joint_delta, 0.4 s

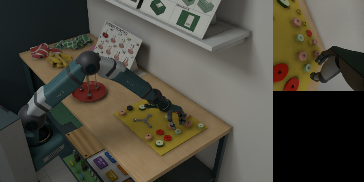R joints 38 43 91 3 -35, 588 -415 66, -7 -38 -92, 98 -18 0, 38, tips 15 20 124, 24 73 125, 6 73 125. Torso joints 659. Base. Camera -461 -941 1081, 66 49 -57, 60 -80 0

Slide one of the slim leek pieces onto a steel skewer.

R500507501489497501t500500500i500500500m500500500 B500500500
